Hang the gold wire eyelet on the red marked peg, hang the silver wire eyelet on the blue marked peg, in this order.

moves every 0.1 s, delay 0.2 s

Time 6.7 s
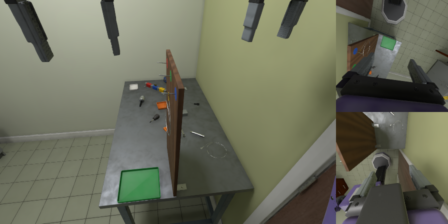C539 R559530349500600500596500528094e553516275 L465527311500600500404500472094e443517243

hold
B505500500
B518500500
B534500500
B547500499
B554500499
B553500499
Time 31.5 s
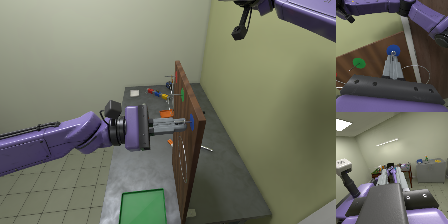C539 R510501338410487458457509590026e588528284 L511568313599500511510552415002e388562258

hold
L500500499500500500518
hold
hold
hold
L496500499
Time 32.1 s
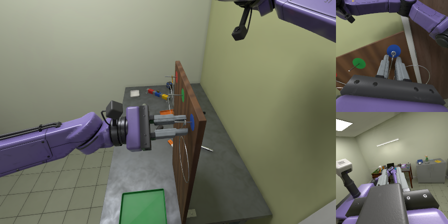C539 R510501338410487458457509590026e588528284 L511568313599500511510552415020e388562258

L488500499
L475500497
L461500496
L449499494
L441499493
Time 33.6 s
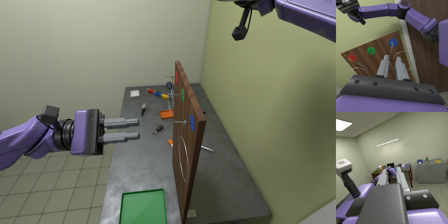C539 R510501338410487458457509590026e588528284 L484568310599500511510552415020e375563239

hold
hold
hold
hold
hold
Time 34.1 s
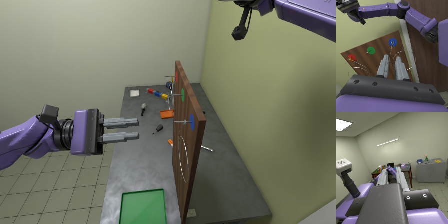C539 R510501338410487458457509590026e588528284 L484568310599500511510552415020e375563239

hold
hold
hold
hold
hold
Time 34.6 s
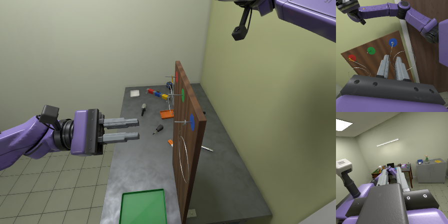C539 R510501338410487458457509590026e588528284 L484568310599499511510552415020e376563239

done
